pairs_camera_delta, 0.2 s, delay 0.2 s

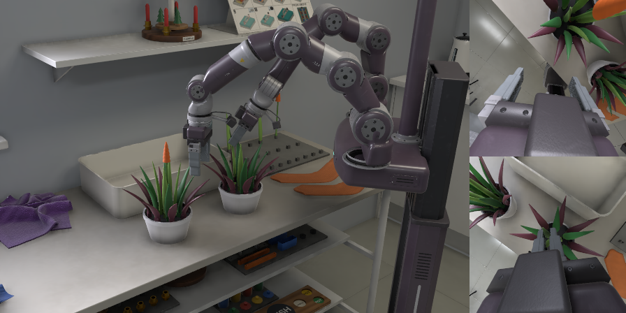R -3 -53 1856, -53 76 37, 12 -37 92, 12. L -99 22 1591, -2 92 39, 20 -37 90, 94. Base. Camera 922, 2 -92 -39

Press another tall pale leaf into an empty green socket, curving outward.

R: position x=+0 y=+0 z=+1 grip=-12 | L: position x=+0 y=+0 z=+0 rotation rx=-0.1 ry=+0.0 rz=+0.0 | base forward=+0 left=+0 turn_left=+0.0
